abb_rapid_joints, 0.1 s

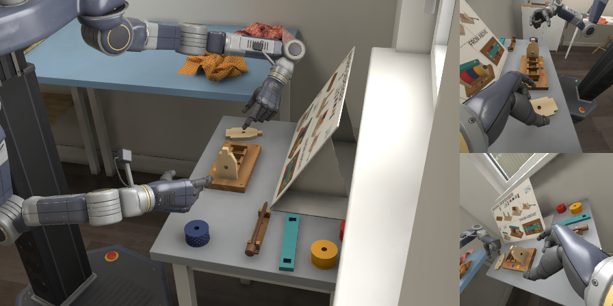R joints -20 3 9 105 62 -65 17, 407 68 134, -26 91 -33, 96 27 -1, 53, tips 15 0 124, 15 93 125, 6 43 74, -10 41 66, -21 40 59. L joints 74 68 -81 42 109 -114 -73, 334 451 65, -55 -32 -77, -50 87 0, 53, tips 15 -1 125, 15 -93 125, 6 -44 74, -10 -40 66, -22 -39 60. Torso joints 480. Base. Camera 1034 -723 895, -45 69 -57, 86 51 -5
T_ROB_R: MoveAbsJ [-19.8,2.9,9.0,104.6,62.2,-64.7,16.9], vmax, fine, tool0;
T_ROB_R: g_MoveTo 53.3;
T_ROB_R: Set_thumb [14.7,0.0,124.4];
T_ROB_R: Set_index [14.8,93.3,125.4];
T_ROB_R: Set_middle [6.3,43.3,74.0];
T_ROB_R: Set_ring [-9.6,40.5,65.7];
T_ROB_R: Set_little [-21.0,39.5,58.9];
T_ROB_L: MoveAbsJ [73.9,67.9,-81.5,42.4,108.7,-113.6,-72.8], vmax, fine, tool0;
T_ROB_L: g_MoveTo 52.6;
T_ROB_L: Set_thumb [15.3,-0.7,124.9];
T_ROB_L: Set_index [15.1,-93.0,125.1];
T_ROB_L: Set_middle [5.9,-43.7,74.2];
T_ROB_L: Set_ring [-9.9,-40.3,66.2];
T_ROB_L: Set_little [-21.6,-39.1,59.6];
Set_torso [480.3];
Set_base [0.0,0.0,0.0];

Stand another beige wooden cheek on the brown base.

T_ROB_R: MoveAbsJ [-19.8,2.9,9.0,104.6,62.3,-64.6,16.8], vmax, fine, tool0;
T_ROB_R: g_MoveTo 53.1;
T_ROB_R: Set_thumb [14.8,-0.4,124.4];
T_ROB_R: Set_index [14.9,92.8,125.4];
T_ROB_R: Set_middle [6.3,43.7,73.4];
T_ROB_R: Set_ring [-9.7,40.5,65.3];
T_ROB_R: Set_little [-20.7,39.6,59.0];
T_ROB_L: MoveAbsJ [73.0,67.3,-82.0,40.5,107.8,-113.7,-75.1], vmax, fine, tool0;
T_ROB_L: g_MoveTo 52.9;
T_ROB_L: Set_thumb [15.3,-0.5,124.9];
T_ROB_L: Set_index [15.1,-93.8,125.7];
T_ROB_L: Set_middle [6.0,-43.7,74.3];
T_ROB_L: Set_ring [-9.9,-40.3,66.3];
T_ROB_L: Set_little [-21.3,-38.9,60.2];
Set_base [-0.1,0.0,0.0];
